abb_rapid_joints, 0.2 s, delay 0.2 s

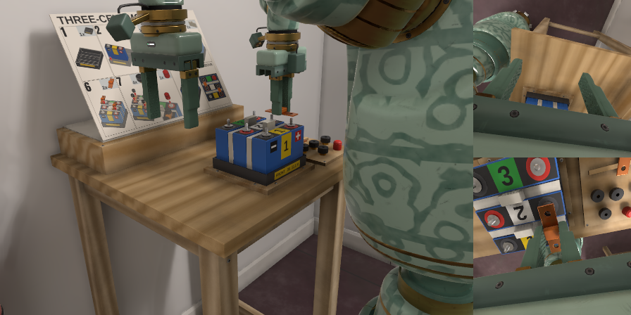R joints 113 18 -109 118 -107 85 -108, 357 -36 137, 0 0 -100, 0 -100 0, 19. L joints 130 61 -121 133 130 -95 5, 355 255 184, -1 0 -100, 100 0 -1, 80. Torso joints 339. Base. Camera -107 615 336, 63 -69 -36, -74 -67 -2
T_ROB_R: MoveAbsJ [113.2,17.8,-108.7,118.3,-106.8,84.5,-107.7], vmax, fine, tool0;
T_ROB_R: g_MoveTo 19.5;
T_ROB_L: MoveAbsJ [130.1,61.1,-120.5,132.6,130.1,-95.1,4.6], vmax, fine, tool0;
T_ROB_L: g_MoveTo 79.8;
Set_torso [338.5];
Set_base [0.0,0.0,0.0];

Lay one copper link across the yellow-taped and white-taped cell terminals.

T_ROB_R: MoveAbsJ [112.2,17.5,-109.4,118.0,-107.5,83.8,-107.5], vmax, fine, tool0;
T_ROB_R: g_MoveTo 0.4;
